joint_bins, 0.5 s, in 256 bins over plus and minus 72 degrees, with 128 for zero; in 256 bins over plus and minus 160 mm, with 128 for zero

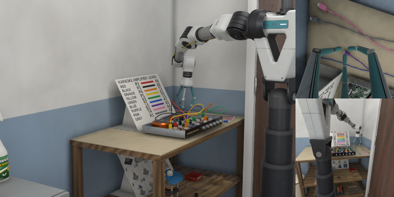R joints 125 99 97 36 -117 -58 137, -274 -852 882, 1 -11 -99, -6 99 -11, 24, tips 0 -18 199, 16 9 199, -16 9 199. Torso joints 492. Base. Camera 1645 1029 1345, -65 -75 -15, -76 65 0

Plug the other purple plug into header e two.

123 116 131 167 175 146 83 33 128 130 128 127 127 128 129 127 128 128 128 128 128
